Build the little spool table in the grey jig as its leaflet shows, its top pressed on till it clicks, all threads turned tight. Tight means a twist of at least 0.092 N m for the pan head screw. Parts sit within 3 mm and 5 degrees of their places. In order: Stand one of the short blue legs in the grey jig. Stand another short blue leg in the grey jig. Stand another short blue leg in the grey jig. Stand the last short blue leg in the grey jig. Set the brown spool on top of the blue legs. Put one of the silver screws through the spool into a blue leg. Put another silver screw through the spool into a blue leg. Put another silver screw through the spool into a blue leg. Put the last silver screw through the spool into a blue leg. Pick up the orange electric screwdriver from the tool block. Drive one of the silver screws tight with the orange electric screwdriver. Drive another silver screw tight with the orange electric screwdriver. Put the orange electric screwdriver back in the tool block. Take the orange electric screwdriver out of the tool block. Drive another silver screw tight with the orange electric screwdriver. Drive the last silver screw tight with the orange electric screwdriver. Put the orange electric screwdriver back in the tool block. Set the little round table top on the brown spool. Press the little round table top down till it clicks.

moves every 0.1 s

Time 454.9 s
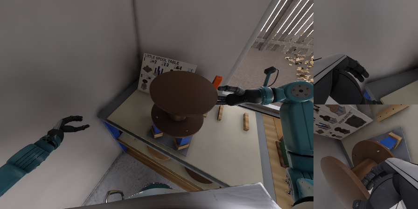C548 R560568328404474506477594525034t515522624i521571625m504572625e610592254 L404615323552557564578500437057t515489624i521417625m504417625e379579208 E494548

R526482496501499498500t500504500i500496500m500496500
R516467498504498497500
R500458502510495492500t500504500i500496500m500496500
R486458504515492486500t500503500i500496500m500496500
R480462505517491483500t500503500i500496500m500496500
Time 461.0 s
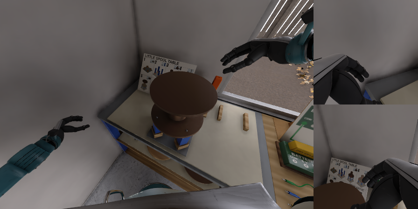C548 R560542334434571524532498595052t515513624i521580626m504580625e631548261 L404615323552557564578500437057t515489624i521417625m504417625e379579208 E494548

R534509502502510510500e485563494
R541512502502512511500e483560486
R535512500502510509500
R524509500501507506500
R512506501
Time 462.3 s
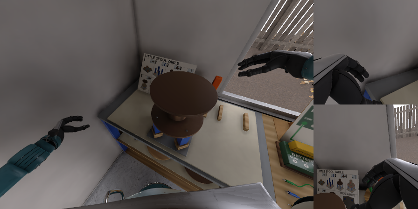C548 R576546335428559537547501588052t515513624i521580626m504580625e624574255 L404616323552557564578500437057t515489624i521417625m504417625e379579208 E494548

done
